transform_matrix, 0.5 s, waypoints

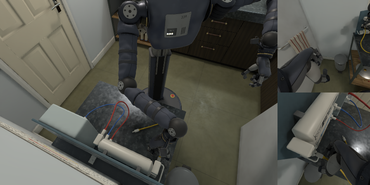R 646 -186 119, 50 14 -85, -49 -77 -41, 13, tips 17 27 107, 17 67 108, 7 43 74, -10 40 66, -21 39 60. L 381 328 228, 8 -41 -91, -100 0 -9, 20, tips 17 -23 106, 17 -71 108, 6 -44 74, -10 -40 66, -22 -39 59. Base. Camera 763 -276 855, -56 6 -83, 15 99 -4
right matrix: 0.711 -0.491 0.503 0.646 -0.627 -0.766 0.140 -0.186 0.317 -0.415 -0.853 0.119; gripper: 0.013; thumb: 0.017 0.027 0.107; index: 0.017 0.067 0.108; middle: 0.007 0.043 0.074; ring: -0.010 0.040 0.066; little: -0.021 0.039 0.060
left matrix: -0.038 -0.996 0.077 0.381 -0.913 0.004 -0.408 0.328 0.406 -0.086 -0.910 0.228; gripper: 0.020; thumb: 0.017 -0.023 0.106; index: 0.017 -0.071 0.108; middle: 0.006 -0.044 0.074; ring: -0.010 -0.040 0.066; little: -0.022 -0.039 0.059
base: 0.000 0.000 0.000

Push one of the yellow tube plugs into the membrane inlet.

right matrix: 0.711 -0.491 0.503 0.647 -0.628 -0.766 0.140 -0.186 0.317 -0.415 -0.853 0.119; gripper: 0.004; thumb: 0.018 0.032 0.106; index: 0.018 0.057 0.108; middle: 0.007 0.044 0.074; little: -0.021 0.039 0.059
left matrix: -0.038 -0.996 0.077 0.381 -0.913 0.003 -0.407 0.328 0.406 -0.086 -0.910 0.228; middle: 0.006 -0.043 0.074; little: -0.021 -0.039 0.059
